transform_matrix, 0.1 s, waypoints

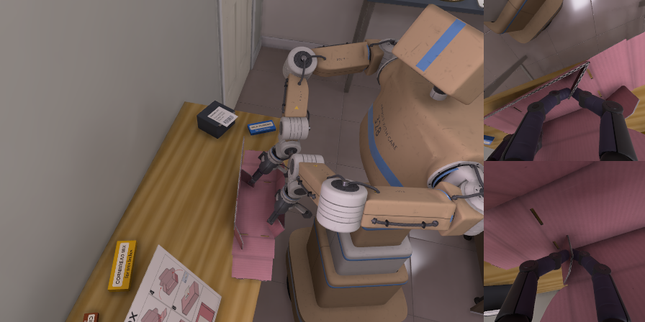R 459 -105 41, 45 -9 -89, 47 87 16, 0, tips 0 1 140, 0 12 147. L 399 63 59, 21 -14 -97, 60 80 2, 0, tips 0 18 143, 0 4 143. Base. Camera 546 668 1067, -4 -64 -77, -100 5 1
right matrix: -0.753 0.475 0.455 0.459 0.492 0.866 -0.090 -0.105 -0.437 0.156 -0.886 0.041; gripper: 0.000; thumb: 0.000 0.001 0.140; index: 0.000 0.012 0.147
left matrix: -0.769 0.605 0.207 0.399 0.590 0.796 -0.135 0.063 -0.247 0.018 -0.969 0.059; gripper: 0.000; thumb: 0.000 0.018 0.143; index: 0.000 0.004 0.143
base: 0.000 0.000 0.000

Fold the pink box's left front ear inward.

right matrix: -0.762 0.481 0.433 0.456 0.493 0.865 -0.092 -0.105 -0.419 0.144 -0.897 0.030; gripper: 0.001; thumb: 0.000 0.021 0.127; index: 0.000 -0.034 0.113
left matrix: -0.776 0.599 0.197 0.387 0.582 0.801 -0.144 0.056 -0.245 0.003 -0.970 0.052; thumb: 0.000 -0.007 0.131; index: 0.000 0.040 0.110
